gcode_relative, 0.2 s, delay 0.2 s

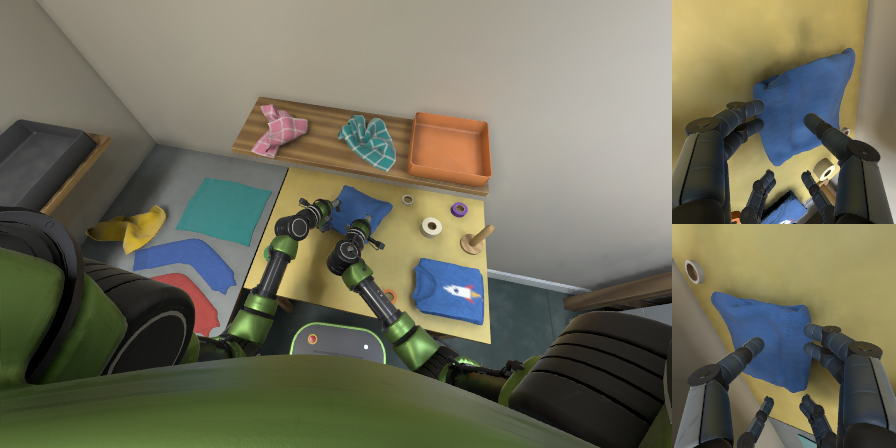R 481 -35 78, 45 -14 -88, -83 31 -47, 43, tips 0 -31 146, 12 30 147, -12 29 147. L 531 77 77, 40 -27 -88, 73 -48 48, 44, tips 0 31 146, 12 -30 147, -12 -30 147. Base. Camera 95 9 876, 45 6 -89, 13 -99 0

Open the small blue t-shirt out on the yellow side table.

T1 G91 G1 X24.4 Y-12.3 Z0.3 A-0.3 B-0.7 C-0.8 S43.5
T2 G91 G1 X26.1 Y-10.3 Z-0.4 A-0.2 B-0.9 C0.5 S44.0
